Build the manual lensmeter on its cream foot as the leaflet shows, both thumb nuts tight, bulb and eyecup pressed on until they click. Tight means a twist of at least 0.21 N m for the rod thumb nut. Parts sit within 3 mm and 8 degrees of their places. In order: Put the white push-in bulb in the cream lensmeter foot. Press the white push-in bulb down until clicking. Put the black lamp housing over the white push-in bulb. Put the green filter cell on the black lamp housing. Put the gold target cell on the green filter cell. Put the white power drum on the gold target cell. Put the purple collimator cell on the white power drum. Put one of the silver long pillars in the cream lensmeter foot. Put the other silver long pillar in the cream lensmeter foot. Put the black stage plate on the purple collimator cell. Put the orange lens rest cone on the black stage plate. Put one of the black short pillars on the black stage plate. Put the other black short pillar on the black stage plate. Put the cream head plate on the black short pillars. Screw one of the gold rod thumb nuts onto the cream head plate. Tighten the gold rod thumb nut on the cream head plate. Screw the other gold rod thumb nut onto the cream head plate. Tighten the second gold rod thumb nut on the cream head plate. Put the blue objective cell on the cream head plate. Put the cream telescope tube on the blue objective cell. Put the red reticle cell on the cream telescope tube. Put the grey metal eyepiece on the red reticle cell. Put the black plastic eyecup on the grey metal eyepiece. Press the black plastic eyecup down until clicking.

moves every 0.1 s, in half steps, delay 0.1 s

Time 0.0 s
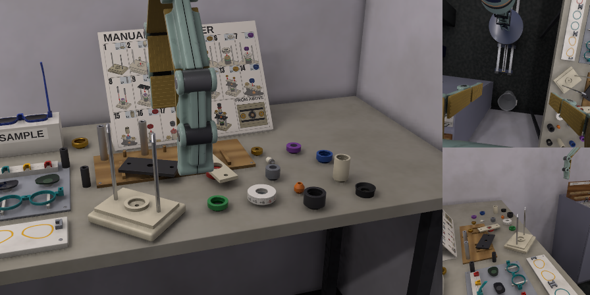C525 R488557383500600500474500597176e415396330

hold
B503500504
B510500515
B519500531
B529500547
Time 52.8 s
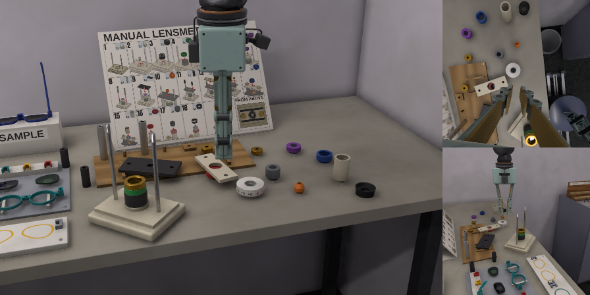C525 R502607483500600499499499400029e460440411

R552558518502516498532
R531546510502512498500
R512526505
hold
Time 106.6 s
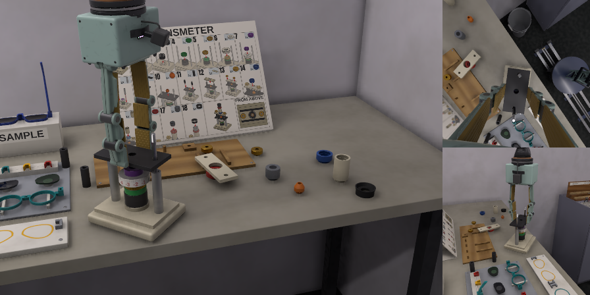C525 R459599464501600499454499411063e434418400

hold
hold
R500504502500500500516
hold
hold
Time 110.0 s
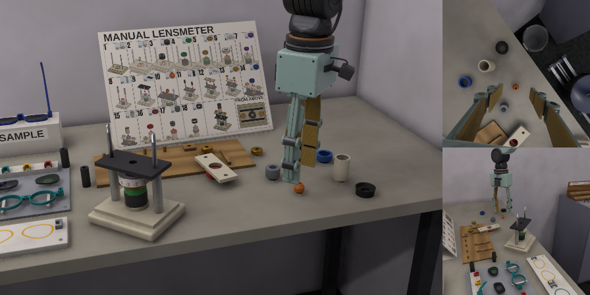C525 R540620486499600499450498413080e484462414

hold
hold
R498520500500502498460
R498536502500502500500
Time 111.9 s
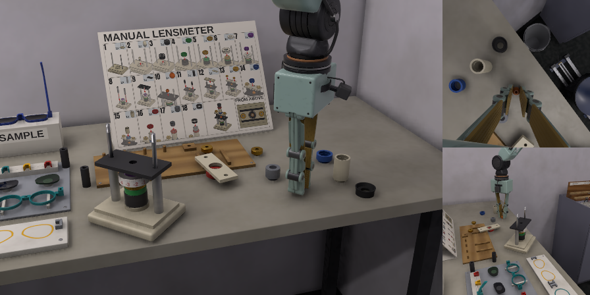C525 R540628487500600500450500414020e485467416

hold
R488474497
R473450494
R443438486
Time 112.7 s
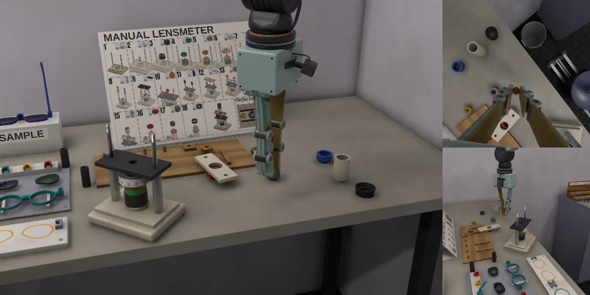C525 R520614482502600502448503414020e473450411

R393460486496510504500
R393458488496512504500
R393458488498512504500
R395456486496512504500
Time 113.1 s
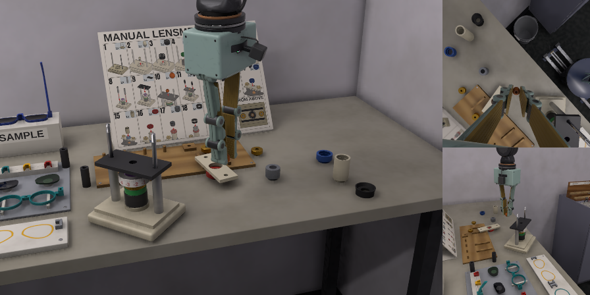C525 R498606479502600501442502419020e459436409

R394454482496514504500
R396456478496514504500
R397460470498512504500
R402470455
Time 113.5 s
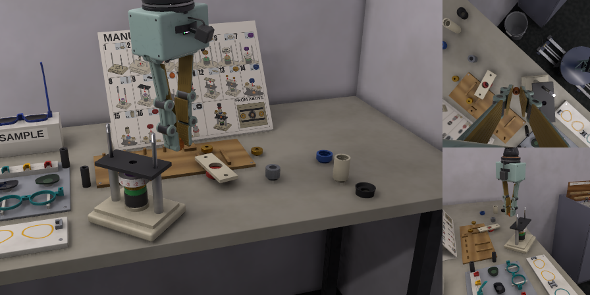C525 R476597475502600501434502425020e444425404

R411482445498504504500
R434506449
R461522463
R485522483
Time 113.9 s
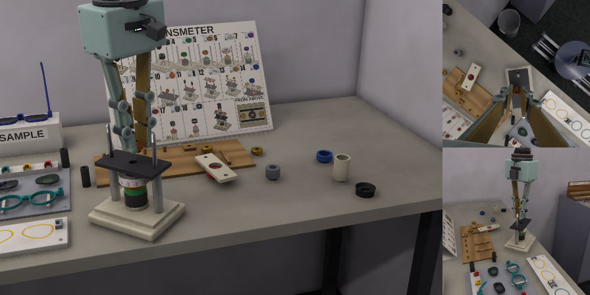C525 R460595465502600502432503427020e433416397

R496510494
hold
R500500500
R500500500
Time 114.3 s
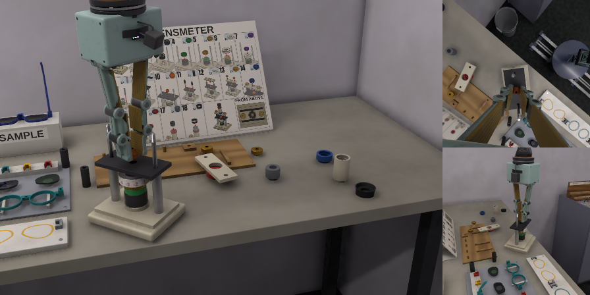C525 R458597463500600500432500426020e434417398

R500504500
R500510502
R500512500
R500510500
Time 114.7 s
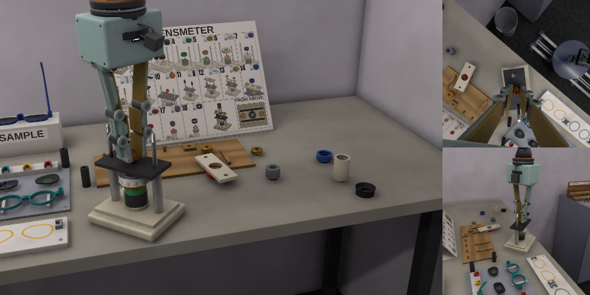C525 R458598464500600500432500426020e434417399

R500510500
R500508500
R500506500
hold
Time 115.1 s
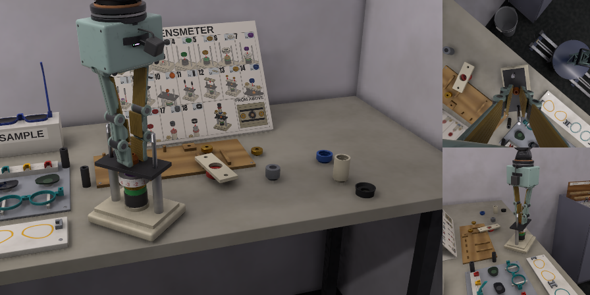C525 R458600463500600500432500426020e434418400

hold
R500504502500500500517
hold
hold
R500502500
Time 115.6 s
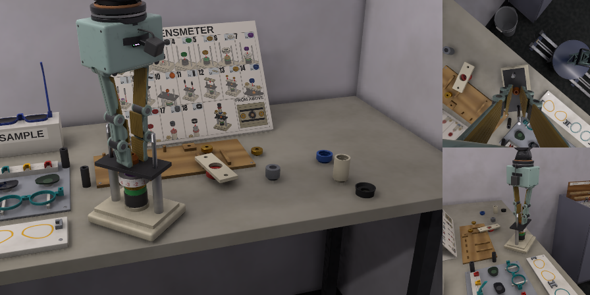C525 R458600464500600500432500426027e434419400

hold
hold
hold
R500502500
hold
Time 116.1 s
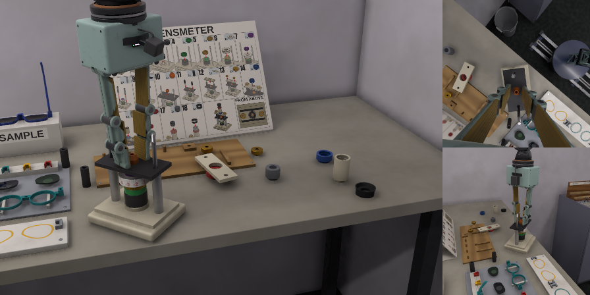C525 R458600464500600500432500426037e434419400

hold
R500474500
R496444500
R480414500
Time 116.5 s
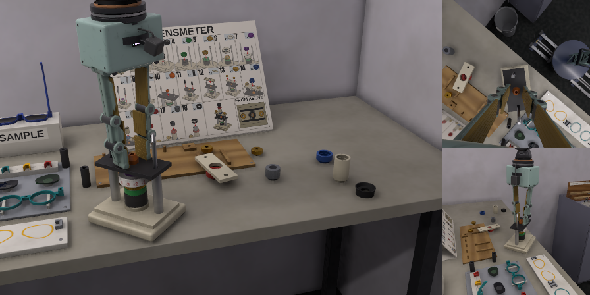C525 R458598464500600500432500426038e434418399

R462410507
R442426527498502500500
R432452551498504502500
R432494575
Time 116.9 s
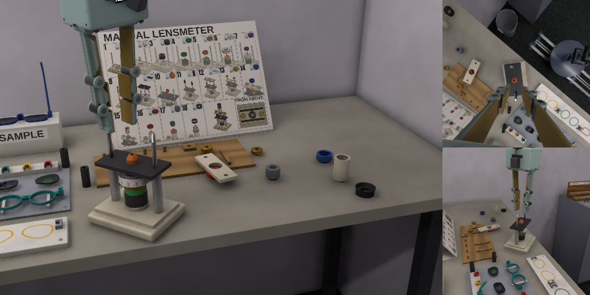C525 R451581465500600501432501427038e426409390

R438526583498502502500
R446552584
R448568578500502502500
R451578566502502502500
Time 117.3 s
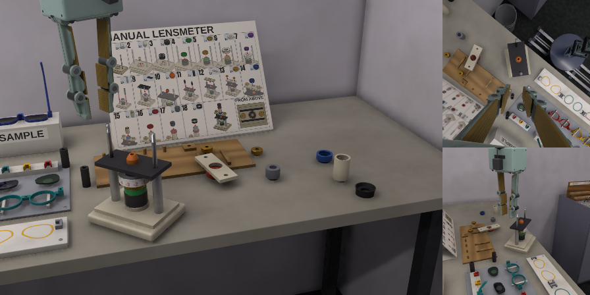C525 R438584482500600499431499428038e420416401

R452588554504502502500
R459596539
R468598529
R481586517
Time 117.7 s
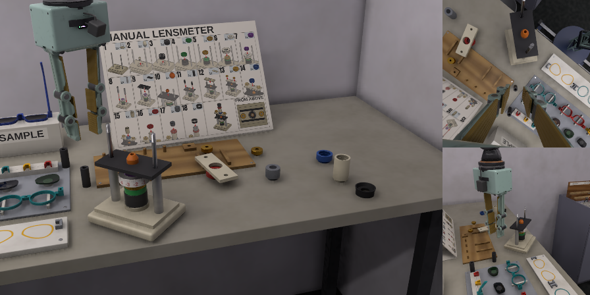C525 R429601493500600498430499429038e416429417

R490564507504502500500
R496534500
hold
hold
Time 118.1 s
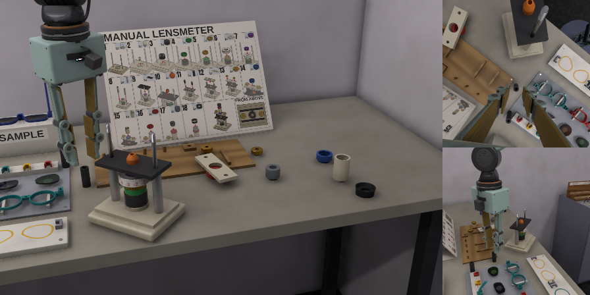C525 R426615496500600499429499430038e415437424

hold
R500524500502500502497
R500542500
R500550500
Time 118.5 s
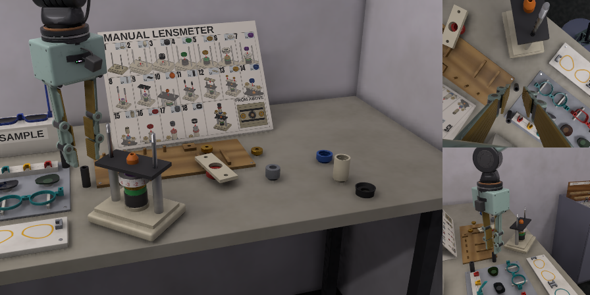C525 R426616496500600500429500430038e415438425

R500540500
R500522498
hold
hold
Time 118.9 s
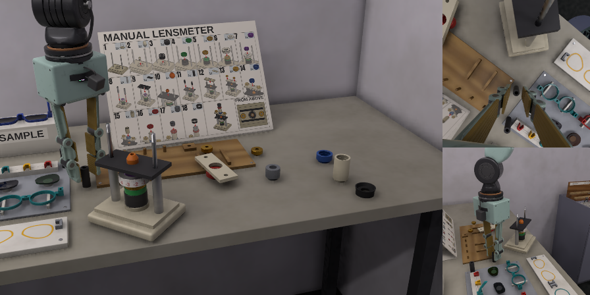C525 R426625496499600500429500430035e416443429

R500498500
hold
hold
R500500500500500500466
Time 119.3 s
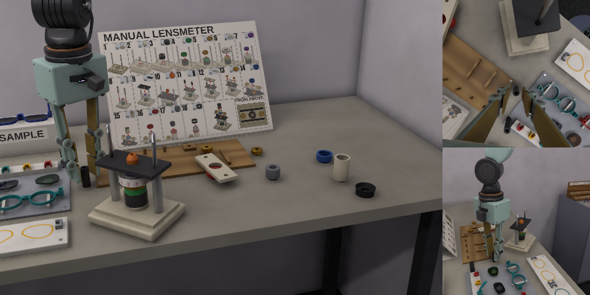C525 R426624496499600501429500430035e416443429

hold
hold
hold
hold
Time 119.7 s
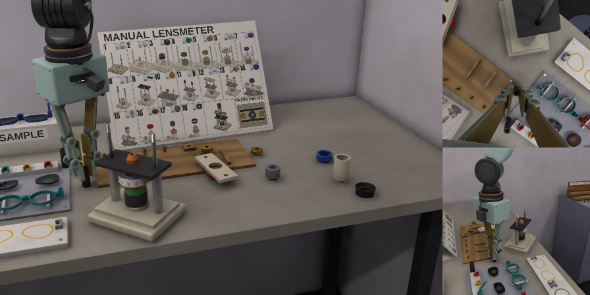C525 R426624496499600501429500430016e416443429

hold
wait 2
R502472500
R508442497
R527414492500498500500
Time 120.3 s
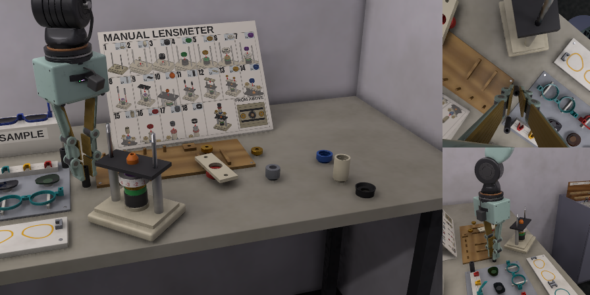C525 R426623496499600501429500430016e416442428

R547410486498498500500
R562412477
R568418469498498500500
R573424460
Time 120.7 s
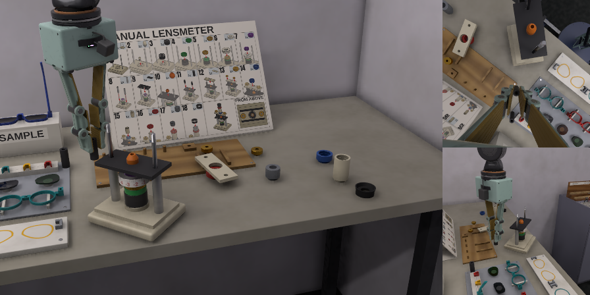C525 R434605493499600501430500429016e420430417

R573428452498498498500
R570430446
R567434439
R565438433496498498500
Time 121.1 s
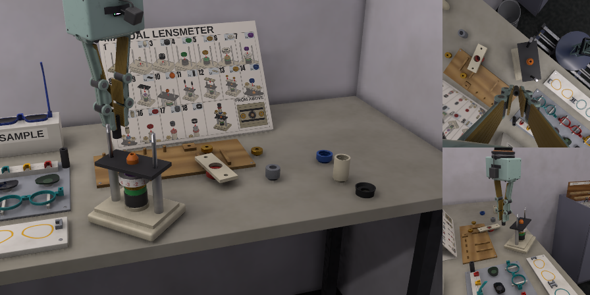C525 R449589483499600502431501428016e427419403

R563444427
R560452423496498498500
R556460421
R543484432496498498500
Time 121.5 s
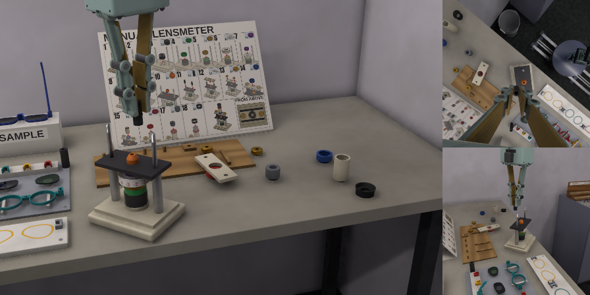C525 R463577468499600502432501427016e432410389

R528506452
R514514477
hold
R500500500
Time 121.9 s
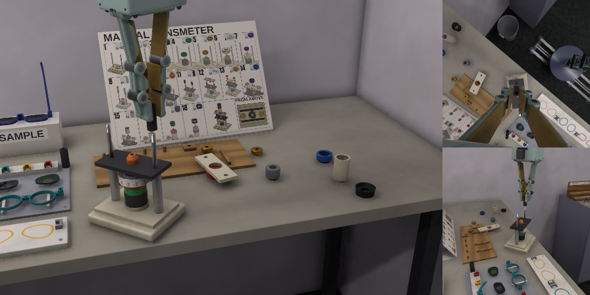C525 R469576458499600501432500426016e435407382

R500500502500500500500
R500500500
hold
R500502500
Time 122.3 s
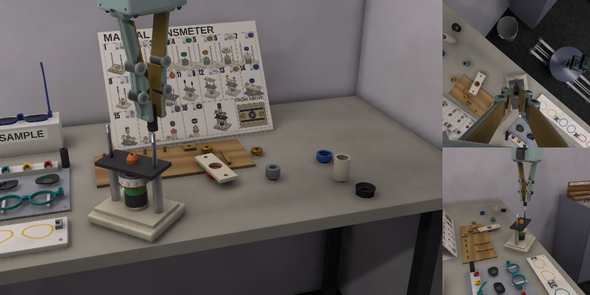C525 R470576458500600500432500426016e435407383

R500506500
R500512500
R500516500
R500518500
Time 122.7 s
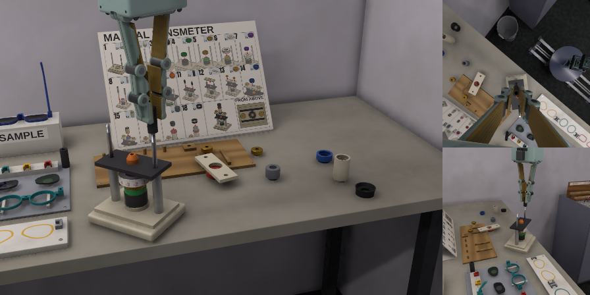C525 R469577458500600500432500426016e435407383

R500526500
R500538500
R500552502
R500562500
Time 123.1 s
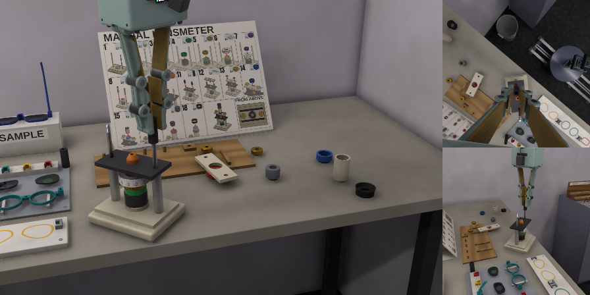C525 R469583458499600500432500426016e437410387

R500556500
R500542500
R500520498
hold
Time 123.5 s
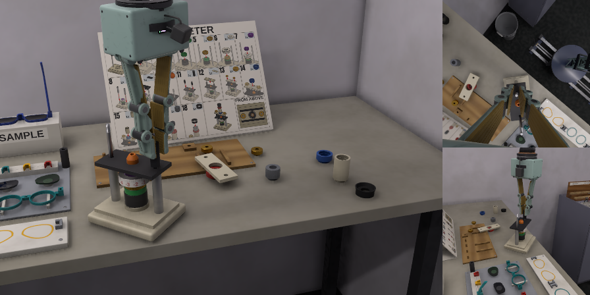C525 R469594458499600500432500426016e440415393

hold
R500504500498500500500
R500504500498500500519
hold
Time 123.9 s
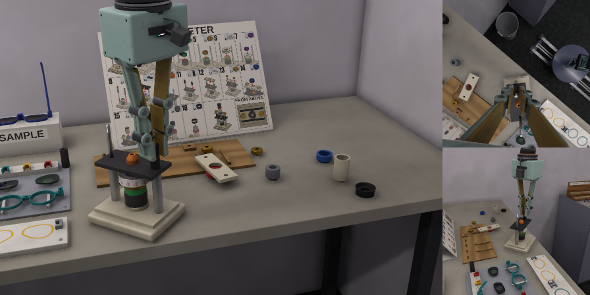C525 R469594458500600500432500426016e440415393

hold
hold
hold
hold
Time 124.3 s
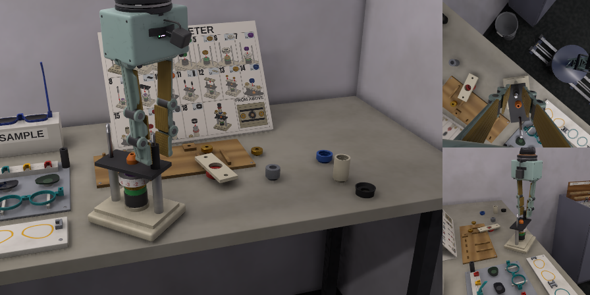C525 R469595458500600500432500426035e440416394

R500472500
R498442502
R491418509500496500500
R478420524500492500500
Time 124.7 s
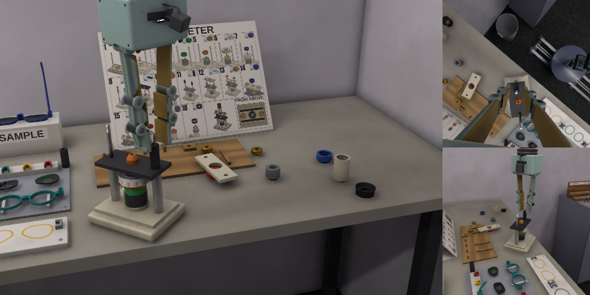C525 R469587458500600500433500426035e438413390

R458444547498480500500
R441472565498468500500
R434500575498462500500
R431508573500460502500
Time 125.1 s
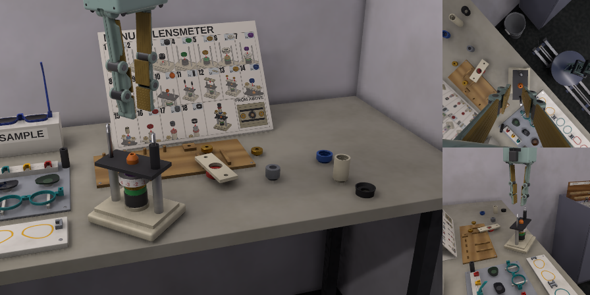C525 R460577468500600499446500416035e431409388

R431514571502460502500
R431522571502462502500
R431528571502462502500
R431532571502462502500
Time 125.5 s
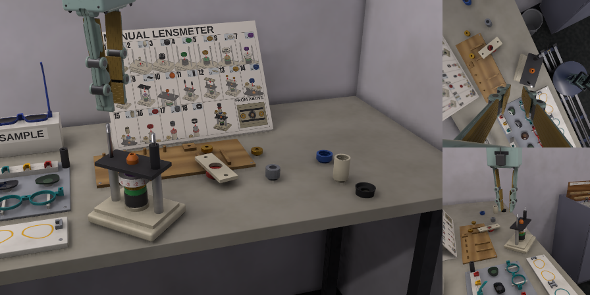C525 R446580483501600499471499404035e424415399

R429536570502462502500
R425538568504462502500
R425546568504462502500
R425552568504462502500
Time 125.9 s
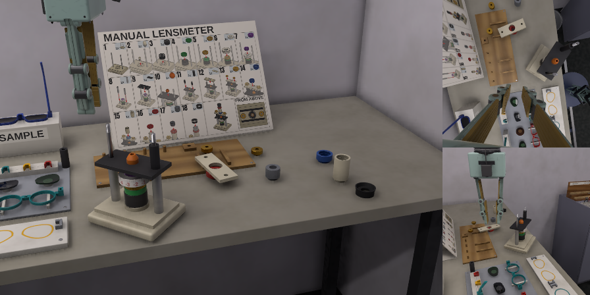C525 R431587498501600499499499400035e417423410

R427558566504464502500
R429564562504466502500
R436572553504468502500
R447580544504472502500
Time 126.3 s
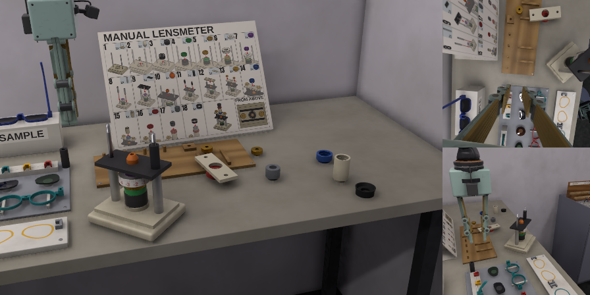C525 R416599511501600499524498403035e409434423

R466572527504478502500
R481558514504484502500
R494534504
hold
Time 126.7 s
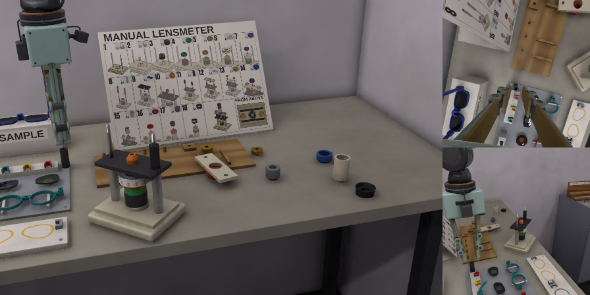C525 R409613516501600499538499408035e404445432

R500502498502500502500
hold
R500504500
R500520500
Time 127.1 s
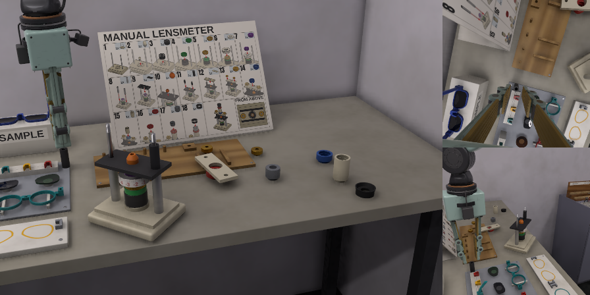C525 R409613516500600500538500408035e404446432

R498540500
R498548500
R500540500
R500520500
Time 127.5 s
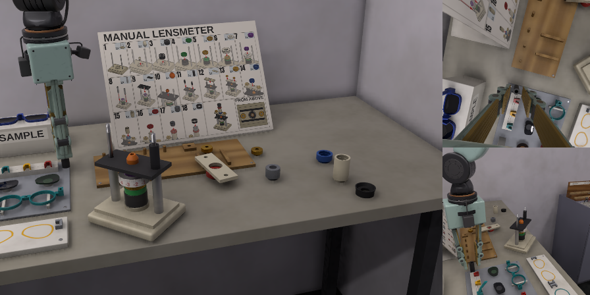C525 R409621516500600500538500408035e405450435

hold
R500500500
hold
hold
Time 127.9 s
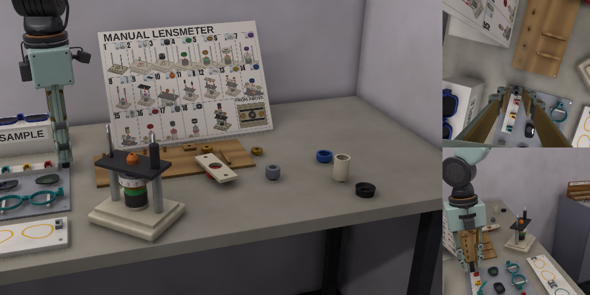C525 R409623516500600500538500408035e405451436

hold
R500500500500500500465
hold
hold
hold
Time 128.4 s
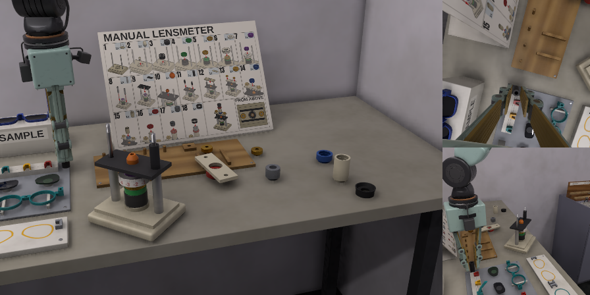C525 R409623516500600500538500408018e405451436

hold
hold
hold
hold
R504474496
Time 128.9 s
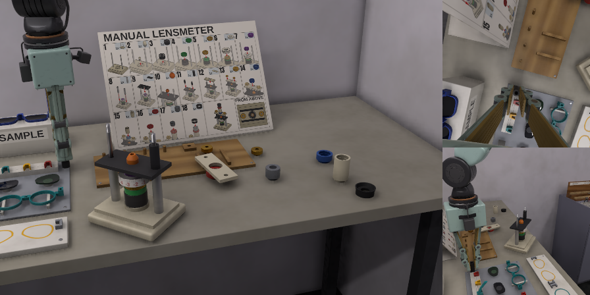C525 R409623516500600500538500408016e405451436

R511448487
R527430464500498500500
R544432444
R555432434498498500500
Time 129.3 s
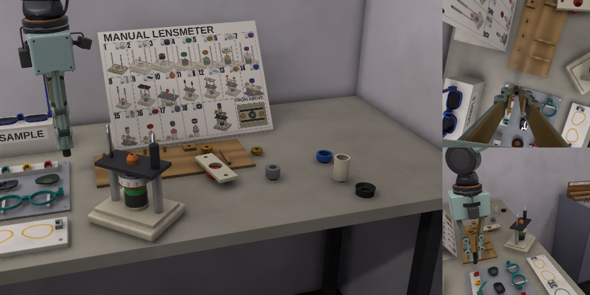C525 R413613511500600501539501408016e406444431

R555430434496498500500
R553432434
R553430434494496498500
R553428436
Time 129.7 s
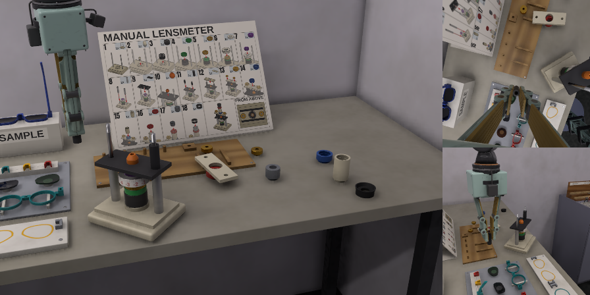C525 R424598497500600502540502408016e412429417

R551428436
R553428436496498500500
R553430434
R557438431
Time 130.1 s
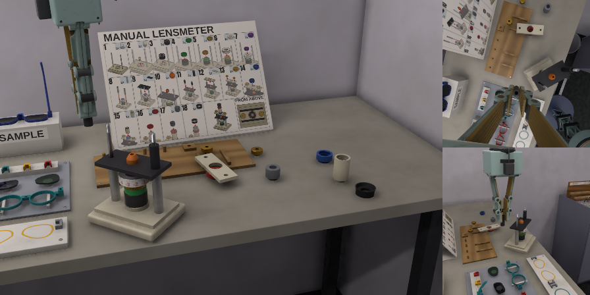C525 R435583484500600502542502409016e417417402

R555452432496500498500
R546478444
R533502459
R518510479
